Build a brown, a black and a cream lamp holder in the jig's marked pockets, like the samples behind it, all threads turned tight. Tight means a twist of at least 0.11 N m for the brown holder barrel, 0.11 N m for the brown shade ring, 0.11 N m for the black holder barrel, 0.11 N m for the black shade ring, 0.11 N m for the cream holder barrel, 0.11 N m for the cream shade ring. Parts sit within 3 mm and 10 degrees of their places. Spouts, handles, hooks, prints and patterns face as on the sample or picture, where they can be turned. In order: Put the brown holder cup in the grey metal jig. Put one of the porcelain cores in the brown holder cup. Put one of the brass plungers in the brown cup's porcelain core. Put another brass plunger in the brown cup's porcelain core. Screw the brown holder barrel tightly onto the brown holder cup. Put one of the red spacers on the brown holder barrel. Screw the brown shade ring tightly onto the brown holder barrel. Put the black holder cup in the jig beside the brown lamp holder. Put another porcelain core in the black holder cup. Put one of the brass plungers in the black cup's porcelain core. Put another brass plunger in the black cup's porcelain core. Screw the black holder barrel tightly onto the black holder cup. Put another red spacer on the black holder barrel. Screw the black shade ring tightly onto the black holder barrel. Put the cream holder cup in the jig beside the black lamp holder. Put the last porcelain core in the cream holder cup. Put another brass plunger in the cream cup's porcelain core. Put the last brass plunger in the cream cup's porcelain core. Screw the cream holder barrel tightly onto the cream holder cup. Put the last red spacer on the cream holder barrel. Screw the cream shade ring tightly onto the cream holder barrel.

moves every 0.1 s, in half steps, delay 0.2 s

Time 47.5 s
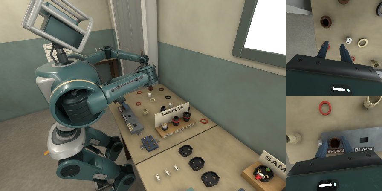C532 R457639449530594518553499415045e498561400 L495630505501600500529500404038e423562526

R536446454496516507500 L522524450
R552468435495520509500 L521530457
R564490424496522511500 L514530469
R567502419496520511500 L508526482499500502500
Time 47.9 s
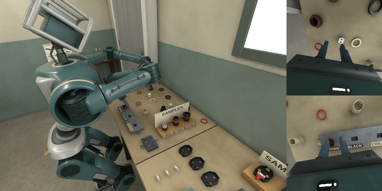C532 R461629444528595514546499411027e503555393 L498632496501600500529500404038e429563523

R565508418495520509500 L505518491
R560510417495520509500
R555510414497520510500
R548510410497522510500
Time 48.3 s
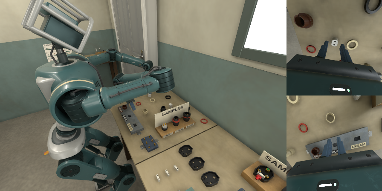C532 R475629426522597507531500405018e512554370 L501637492500600500529500404038e433566520

R544508405497522510500
R541508403498520511500
R535508402498520511500e470502373
R526508401498522511500
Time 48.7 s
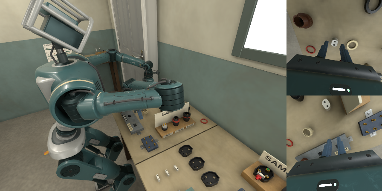C532 R486631406515599502516500401018e514556343 L501638492500600500529500404038e433566520

R521508398498522511500
R519510400499520509500
R517512408499518509500
R513512422499516509500
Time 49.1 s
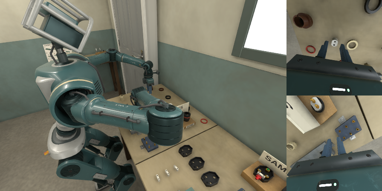C532 R492632384506600500500500400018e504558313 L501638492500600500529500404038e433566520

R511514439499514506500
R507516460498508503500
R504516477499504502500
hold
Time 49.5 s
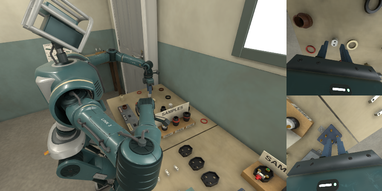C532 R494635367500600500488500401018e489562294 L501638492500600500529500404038e433566520

hold
hold
hold
L499514497501502498500
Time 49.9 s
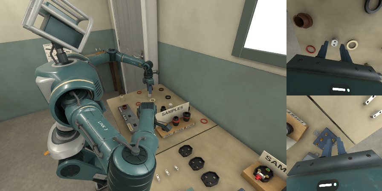C532 R495637364499600500486500401018e486563292 L501638492500600500529500404038e433566520

L498526496
L499524497500502500500
L501516498
L500510500
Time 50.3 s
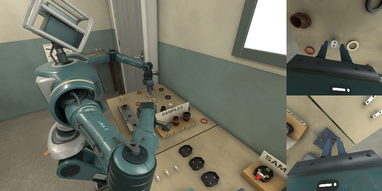C532 R495637364499600500486500401018e486563292 L500641491501600501528500404038e433567520

hold
hold
L500500500500500500476
hold
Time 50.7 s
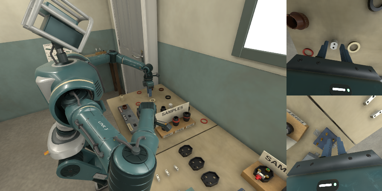C532 R495637364499600500486500401018e486563292 L500643491501600500527500404038e434568520

hold
hold
hold
hold
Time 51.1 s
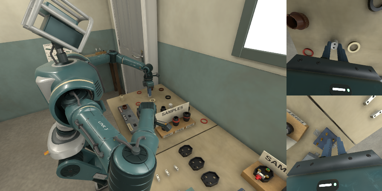C532 R495637364499600500486500401018e486563292 L500643491501600500527500404021e434568520

L500498500500498500493
L497490498500494500504
L491482492500488500500
L481480484500476500500
L475482476500468500500
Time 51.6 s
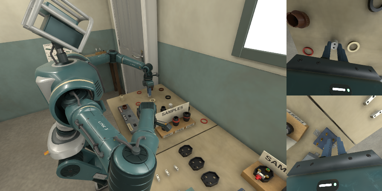C532 R495637364499600500486500401018e486563292 L500641491501600500531500405021e433568520

L471486471500466500500
L466488471500464500500
L466488471500464500500
L467490469498462499500
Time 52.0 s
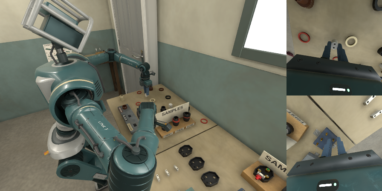C532 R495637364499600500486500401018e486563292 L494638485501600501552500415021e431566521

L467492469497462501500
L467492469499464502500e495488504
L466492471500464500500
L465490468500462500500
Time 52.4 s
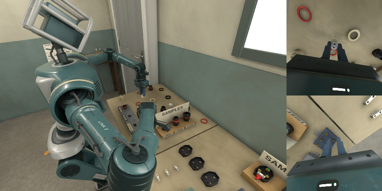C532 R495637364499600500486500401018e486563292 L487636478501600500574499433021e428565523

L464492470500462500500
L466492471500464500500
L467492469499464502500
L467492469499462502500
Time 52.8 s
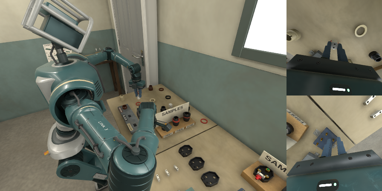C532 R495637364499600500486500401018e486563292 L479634471501600500590499457021e427563524

L467492469500464500500
L465492468500464500500
L465490468500462500500
L466492471500462500500
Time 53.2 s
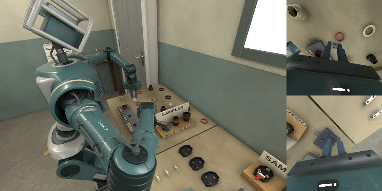C532 R495637364499600500486500401018e486563292 L472632464501600500599499483021e428563524

L466492471500464500500
L467494469497464501500
L467494469497462501500
L466496471500464500500
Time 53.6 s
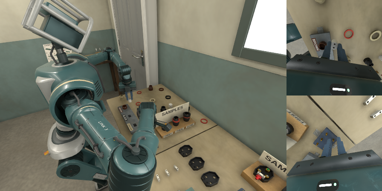C532 R495637364499600500486500401018e486563292 L464630457501600500599499512021e429563523

L470500473500468500500
L475502479500474500500
L483506485499484502500
L490508489499490502500e509500493
